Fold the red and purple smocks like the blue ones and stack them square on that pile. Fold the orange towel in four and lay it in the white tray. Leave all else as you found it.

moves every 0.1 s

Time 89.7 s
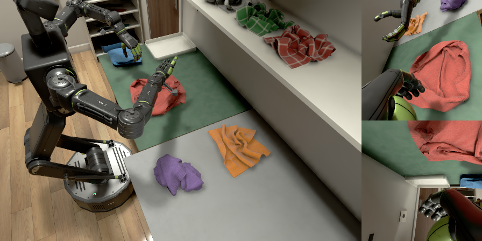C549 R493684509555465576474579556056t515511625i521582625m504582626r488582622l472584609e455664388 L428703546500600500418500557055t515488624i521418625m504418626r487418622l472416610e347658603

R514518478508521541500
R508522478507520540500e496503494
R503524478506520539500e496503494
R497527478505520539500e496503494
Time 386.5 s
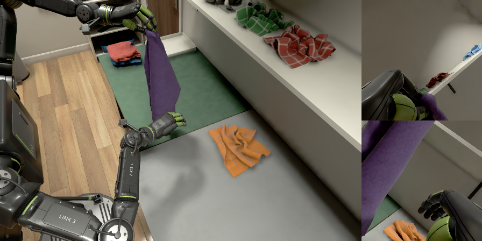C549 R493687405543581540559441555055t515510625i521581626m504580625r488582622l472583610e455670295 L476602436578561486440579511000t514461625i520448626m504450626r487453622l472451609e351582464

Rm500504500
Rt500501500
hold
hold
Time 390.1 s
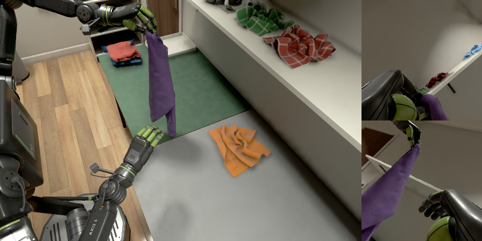C549 R474669376544547576524412541056t515511625i521583625m504582625r488583622l472585609e429672256 L476603436578561486440579511000t514461625i520448626m504450626r487453622l472451609e351582464

hold
hold
hold
hold
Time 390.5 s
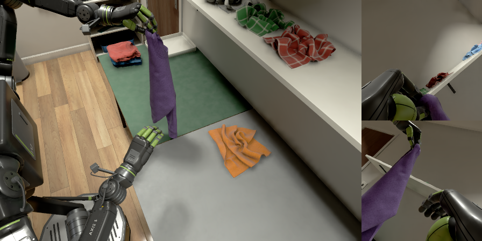C549 R474669376544547576524412541056t515511625i521583625m504582625r488583622l472585609e429672256 L476603436578561486440579511000t514461625i520448626m504450626r487453622l472451609e351582464

hold
hold
hold
hold
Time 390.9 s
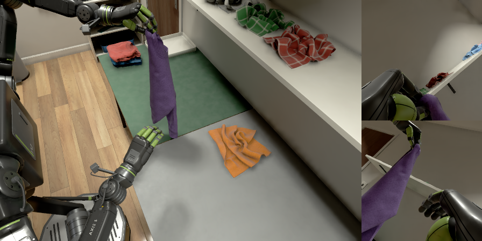C549 R474669376544547576524412541056t515511625i521583625m504582625r488583622l472585609e429672256 L476603436578561486440579511000t514461625i520448626m504450626r487453622l472451609e351582464

hold
hold
hold
hold
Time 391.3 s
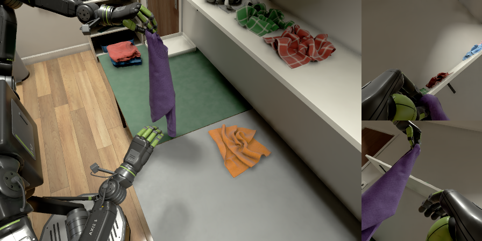C549 R474669376544547576524412541056t515511625i521583625m504582625r488583622l472585609e429672256 L476603436578561486440579511000t514461625i520448626m504450626r487453622l472451609e351582464

hold
hold
hold
hold
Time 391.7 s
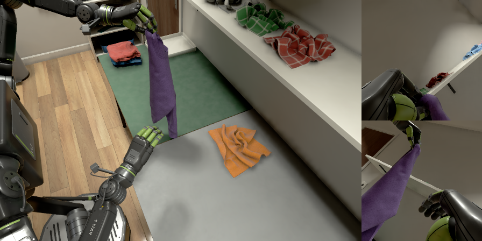C549 R474669376544547576524412541056t515511625i521583625m504582625r488583622l472585609e429672256 L476603436578561486440579511000t514461625i520448626m504450626r487453622l472451609e351582464

hold
hold
hold
hold
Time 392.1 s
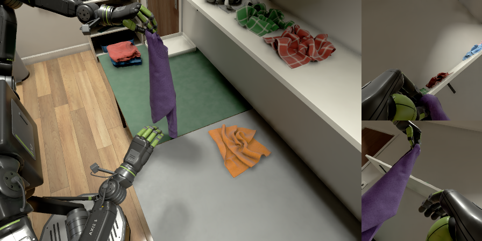C549 R474669376544547576524412541056t515511625i521583625m504582625r488583622l472585609e429672256 L476603436578561486440579511000t514461625i520448626m504450626r487453622l472451609e351582464

hold
hold
hold
hold
L497499499500502500500
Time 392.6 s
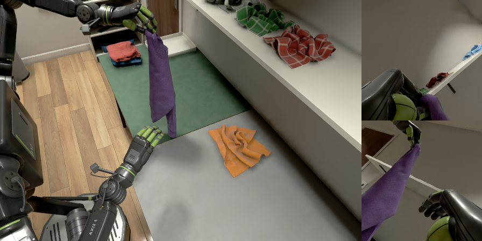C549 R474669376544547576524412541056t515511625i521583625m504582625r488583622l472585609e429672256 L476603436578561486440579511000t514461625i520448626m504450626r487453622l472451609e351582464

L496499499500505500500
L494499499500508500500
L493500499500510501500
L493499499500511501500
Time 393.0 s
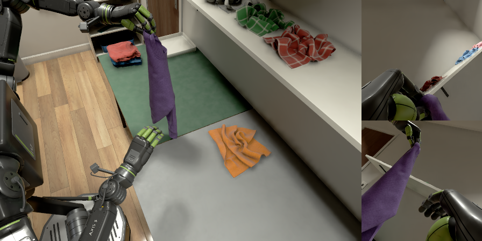C549 R474669376544547576524412541056t515511625i521583625m504582625r488583622l472585609e429672256 L474603435575562478441579518000t514461625i520448626m504450626r487453622l472451609e351590472

L493499498500511501500e509542528
L494499499500511500500e511544525
L494499500500511500500
L493498498500512501500
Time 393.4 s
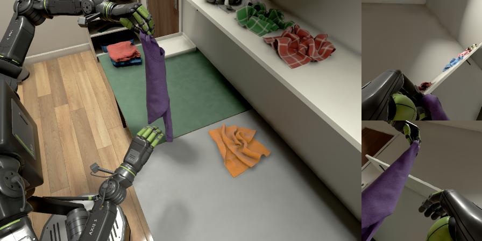C549 R474669376544547576524412541056t515511625i521583625m504582625r488583622l472585609e429672256 L472603434570563466444578528000t514461625i520448626m504450626r487453622l472451609e355607483

L494498497500511501500
L494498497500511500500e515527506
L494498497500511500500e517527504
L495499498500512501500e518523501
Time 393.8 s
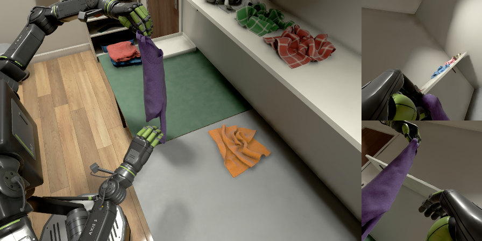C549 R474669376544547576524412541056t515511625i521583625m504582625r488583622l472585609e428672256 L469602433563564456448577538000t514461625i519448626m504450625r487453622l472451609e361619485

L495498498500512501500e519518498
L495498497501511501500e518516497
L495498497501511501500e519514495
L495498498501511501500e518511494
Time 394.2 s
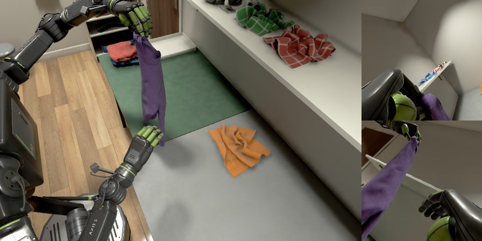C549 R474669376544547576524412541056t515511625i521583625m504582625r488583622l472585609e429672256 L467602432553566447454575547000t514461625i519448626m504450625r487453622l472451609e369626484

L496499498501511501500e518510493
L496498498502511501500e519507491
L496499498502511502500e518504490
L496499498502511502500e518502489
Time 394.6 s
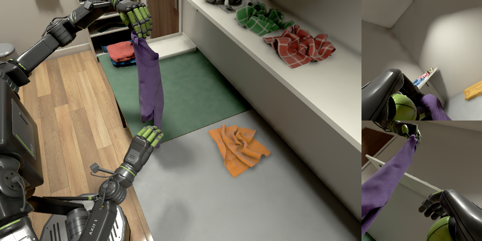C549 R474669377544547576524412541056t515511625i521583625m504582625r488583622l472585609e429672256 L466603432542568440461573556000t514461625i519448626m504450625r487453622l472451609e377629481

L495497497502511501500e519501488
L496498498502510501500
L496499498502510501500
L496498498503511501500
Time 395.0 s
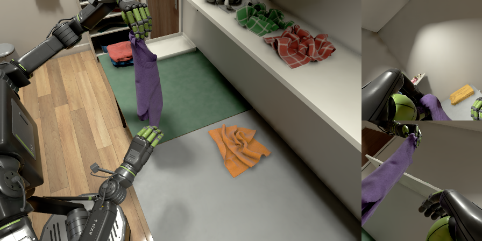C549 R474669376544547576524412541056t515511625i521583625m504582625r488583622l472585609e428672256 L464603431531571436470571564000t514461625i519448626m504450625r487453622l472451609e384629476

L496498498503511501500e520495482
L496498498503509501500
L497499499502508501500
L497498499502506500500
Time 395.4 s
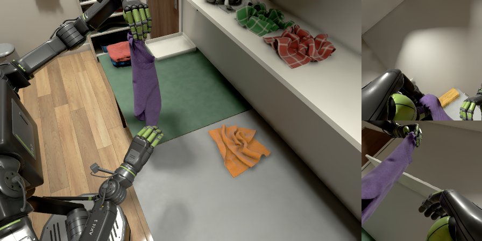C549 R474669376544547576524412541056t515511625i521583625m504582625r488583622l472585609e428672256 L463602430521573435479568570000t514461625i519448626m504450625r487453622l472451609e391626470

L497498499501504500500
L497499500501502500500
hold
L498499500
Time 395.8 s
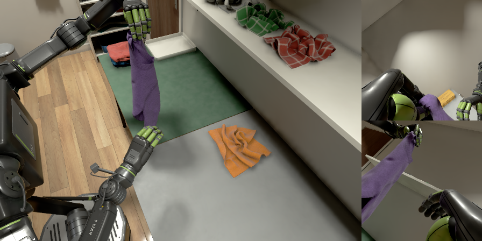C549 R474669376544547576524412541056t515511625i521583625m504582625r488583622l472585609e428672256 L463603430518574436481567572000t514461625i519448626m504450625r487453622l472451609e392624468

hold
hold
hold
hold
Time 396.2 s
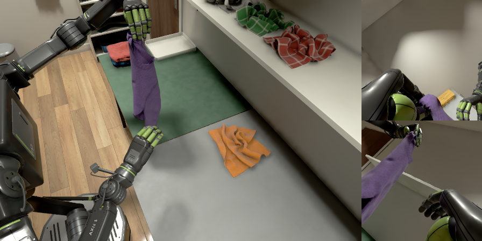C549 R474669376544547576524412541056t515511625i521583625m504582625r488583622l472585609e428672256 L463602430518575436481567572000t514461625i519448626m504450625r487453622l472451609e392624468

hold
hold
hold
hold
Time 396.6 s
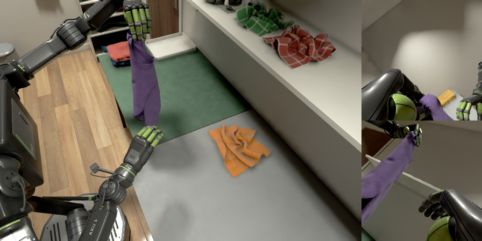C549 R474669376544547576524412541056t515511625i521583625m504582625r488583622l472585609e428672256 L463602430518575436481567572000t514461625i519448626m504450625r487453622l472451609e392624468

hold
hold
hold
hold
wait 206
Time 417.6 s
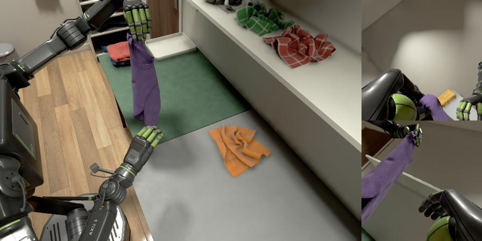C549 R474669376544547576524412541056t515511625i521583625m504582625r488583622l472585609e428672256 L463602430518575436481567572000t514461625i519448626m504450625r487453622l472451609e392624468

R502498501499498502500t500498500i500502500m500502500r500502500l500502500 L497499499500501500500
R505496503498496504500 L496499497
R508493505496495507500 L496500496500502500500
R510492506495494509500 L495501495500502500500
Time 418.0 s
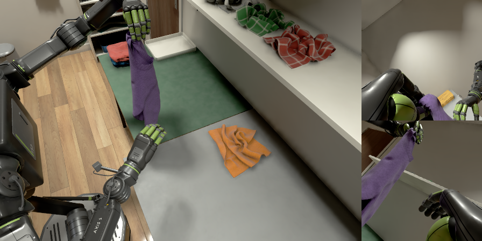C549 R476668378537552577527415545060t515510625i521584625m504584625r488585622l472587609e432667257 L462603429517575436482567572000t514461625i519448626m504450625r487453622l472451609e392625468

R510491505495493509500 L495500494500502500500
R509492505495493509500 L495500495500502500500
R508492505496494508500 L494500495500502500500
R506492505496495508500 L495500496499502500500
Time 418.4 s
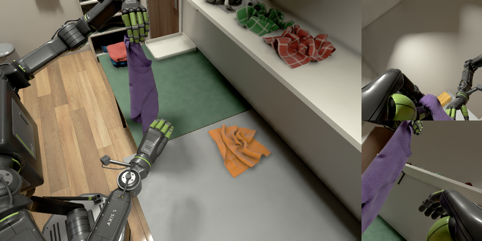C549 R480666380521562576533423554060t515509625i521585625m504584625r488585622l472587609e439654259 L460603426515575435484566573000t514461625i519448626m504450625r487453622l472451609e392626468

R505492505496495507500 L495500496499502500500
R506492506496495507500 L495500496500502500500
R506493506496495508500 L495499496500502500500
R506492506496494508500 L495499495500502500500
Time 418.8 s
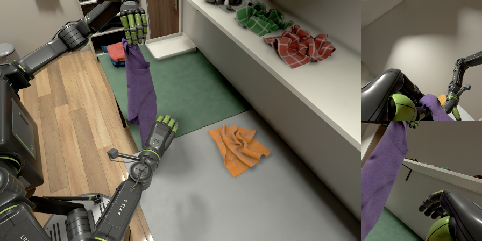C549 R483663383508568573537430561060t515509625i521585625m504584625r488585622l472587609e444639262 L459604424513574434486567573000t514461625i519448626m504450625r487453622l472451609e393627468

R505492507495493509500 L494500494500502500500
R505492507494493509500 L494501494500502499500
R504492507494493509500 L494501495500502499500
R503491507494493510500 L494500495500503500500e505506495
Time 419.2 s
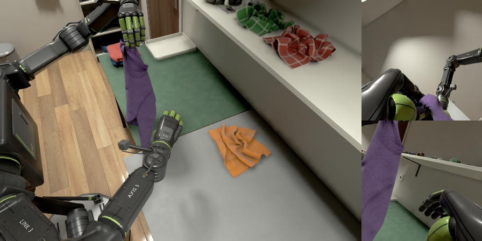C549 R485661385490573567539441571060t515509625i521585625m504584625r488585622l472587609e448624270 L457604422511575434489567574000t514461625i519448626m504450625r487453622l472451609e393628468

R501491507495493510500 L495500494e507505495
R500492506495493510500 L495501493500502500500e503503498
R499492506494493510500e507489520 L494500494500503500500
R498492507494492510500e508494521 L494500495
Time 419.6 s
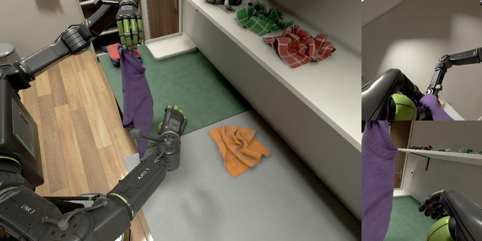C549 R485657388471575559539453579060t515509625i521585625m504584625r488585622l472587609e451616279 L456605419508575434491567574000t514461625i519448626m504450625r487453622l472451609e394630467

R498493507494492510500e509497522 L494500494500502500500
R497493508495493510500e509499521 L494500494500503500500
R497492509495493510500e509500522 L495500494500503500500
R496493509495493510500 L495501494500502500500
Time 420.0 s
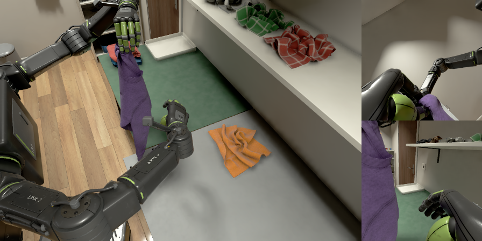C549 R484655391453574548536466587060t515509625i521585625m504584625r488585622l472587609e454615288 L454606416506575434494566575000t514461625i519448626m504450625r487453622l472451609e394631467

R495493509495493510500 L494501493499502500500
R495493510494492510500 L494500494499503500500
R494493511494492510500 L494500494
R494493511495493510500 L494500494500502500500
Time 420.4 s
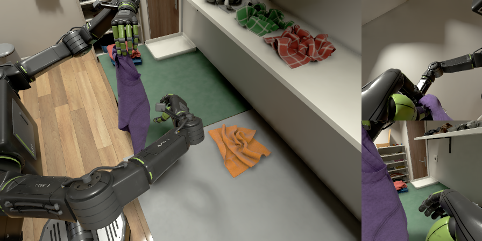C549 R482652395436569535529480593060t515509625i521585625m504584625r488585622l472587609e457614299 L452606414503574433496567574000t514461625i519448626m504450625r487453622l472451609e395632467

R493493511495493510500 L494500494500503500500
R492493512495493510500 L495500493
R492493512495493510500 L495501493500502499500
R491494511495493510500 L494500494500502499500
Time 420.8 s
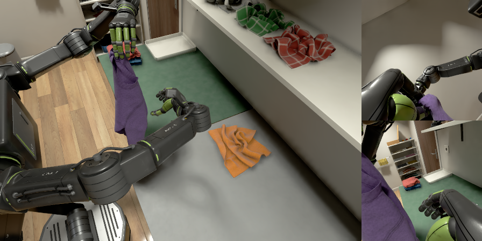C549 R479649399423560522521491597060t515509625i521585625m504584625r488585622l472587609e459615312 L451607411501574433499567574000t514461625i519448626m504450625r487453622l472451609e395634467

R491494510495493509500 L495500495500502500500
R492495509496494507500 L495500495500502500500
R493496506497496506500 L496500496500502500500
R495497503498498504500 L497499497
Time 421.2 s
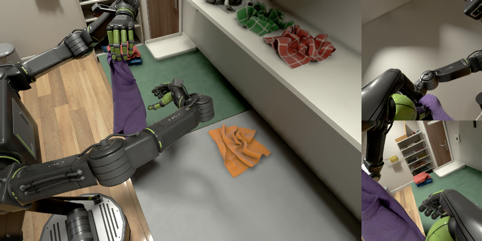C549 R475647403415551512513499599060t515509625i521585625m504584625r488585622l472587609e460618322 L449608409499574433502567574000t514461625i519448626m504450625r487453622l472451609e396634466

R497498501
hold
hold
hold
hold
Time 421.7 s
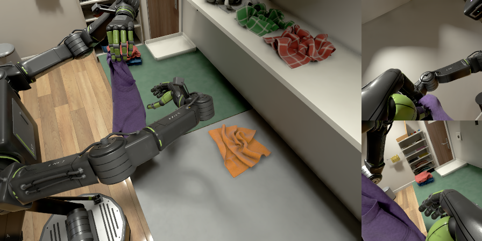C549 R475646403414550511513500599060t515509625i521585625m504584625r488585622l472587609e460618323 L449608409499574433502567574000t514461625i519448626m504450625r487453622l472451609e396634466

hold
hold
hold
hold
